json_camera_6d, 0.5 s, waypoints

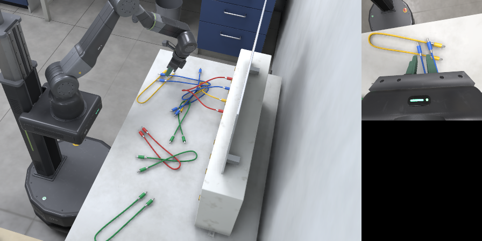R -60 -241 1932, -41 49 77, 32 -71 63, 23. Base. Camera 2190, 6 -65 -76
{"arm": {"position": [-0.060, -0.241, 1.932], "rotation": [-0.853, -0.505, -0.130, 0.323, -0.707, 0.628], "gripper": 0.023}, "base": [0.000, 0.000, 0.000]}

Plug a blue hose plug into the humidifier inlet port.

{"arm": {"position": [-0.069, -0.237, 1.938], "rotation": [-0.894, -0.374, -0.248, 0.134, -0.749, 0.649], "gripper": 0.023}, "base": [0.000, 0.000, 0.000]}
